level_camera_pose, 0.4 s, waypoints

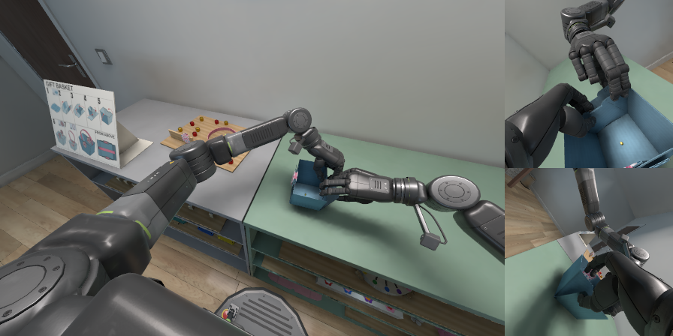R 224 412 280, -39 82 42, -87 -48 10, 46, tips 15 17 124, 24 78 125, 7 78 125, -10 40 66, -22 39 59. L 233 431 348, 13 98 -14, -92 17 35, 0, tips 15 -37 123, 22 -50 124, 4 -48 124, -10 -43 56, -22 -42 51. Base. Head 22 44. Camera 510, -1 73 69, 100 2 0
R556603320461582542413452510046t500500500i500500500m500500500r500500500l500500500 L558608337513598486408517535000t500500500i500500500m500500500r500500500l500500500 B500500500 E500500

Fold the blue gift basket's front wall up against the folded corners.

R556605320489589545405478520011t502525494i499489498m499489497r500500495l501501495 Lt502479491i498510496m502511493r500501500
